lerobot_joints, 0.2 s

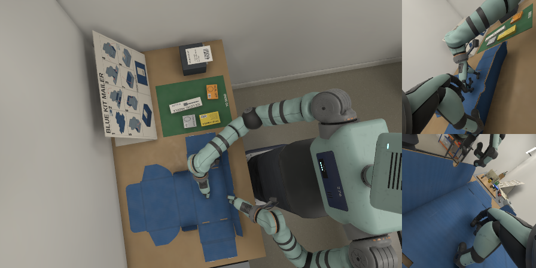R joints 42 16 -28 72 91 -92 -31, 486 -40 -1, 1 1 -100, 1 100 1, 25, tips 15 13 90, 13 66 91, 5 36 62. L joints 19 22 -39 130 42 -96 52, 373 37 79, 15 -9 -98, -82 54 -17, 26, tips 14 -13 90, 14 -66 92, 5 -37 62. Torso joints 313. Base. Camera 516 -93 1209, -5 -15 -99, -98 18 2
{"right_j1.pos": 41.8, "right_j2.pos": 15.9, "right_j3.pos": -28.0, "right_j4.pos": 72.4, "right_j5.pos": 90.9, "right_j6.pos": -92.2, "right_j7.pos": -30.7, "right_grip.pos": 32, "right_thumb_x.pos": 14.7, "right_thumb_y.pos": 12.9, "right_thumb_z.pos": 90.3, "right_index_x.pos": 13.2, "right_index_y.pos": 65.8, "right_index_z.pos": 91.3, "right_middle_x.pos": 5.4, "right_middle_y.pos": 36.1, "right_middle_z.pos": 62.3, "left_j1.pos": 19.3, "left_j2.pos": 22.1, "left_j3.pos": -38.6, "left_j4.pos": 129.7, "left_j5.pos": 41.6, "left_j6.pos": -96.3, "left_j7.pos": 52.3, "left_grip.pos": 32, "left_thumb_x.pos": 13.6, "left_thumb_y.pos": -12.7, "left_thumb_z.pos": 90.4, "left_index_x.pos": 13.6, "left_index_y.pos": -66.0, "left_index_z.pos": 91.5, "left_middle_x.pos": 5.2, "left_middle_y.pos": -36.6, "left_middle_z.pos": 62.4, "t1.pos": 312.6, "forward.pos": 0.0, "left.pos": 0.0, "turn_left.pos": 0.0}

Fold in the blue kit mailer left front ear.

{"right_j1.pos": 41.3, "right_j2.pos": 15.4, "right_j3.pos": -28.2, "right_j4.pos": 70.5, "right_j5.pos": 89.8, "right_j6.pos": -91.2, "right_j7.pos": -32.3, "right_grip.pos": 31, "right_thumb_x.pos": 17.4, "right_thumb_y.pos": 13.6, "right_thumb_z.pos": 91.5, "right_index_x.pos": 13.1, "right_index_y.pos": 66.9, "right_index_z.pos": 94.3, "right_middle_x.pos": 5.3, "right_middle_y.pos": 36.0, "right_middle_z.pos": 62.3, "left_j1.pos": 19.3, "left_j2.pos": 24.6, "left_j3.pos": -37.8, "left_j4.pos": 130.0, "left_j5.pos": 43.9, "left_j6.pos": -93.1, "left_j7.pos": 49.3, "left_grip.pos": 32, "left_thumb_x.pos": 13.4, "left_thumb_y.pos": -12.8, "left_thumb_z.pos": 90.4, "left_index_x.pos": 13.2, "left_index_y.pos": -66.2, "left_index_z.pos": 91.3, "left_middle_x.pos": 5.2, "left_middle_y.pos": -36.9, "left_middle_z.pos": 62.8, "t1.pos": 311.8, "forward.pos": 0.0, "left.pos": -0.1, "turn_left.pos": 0.0}
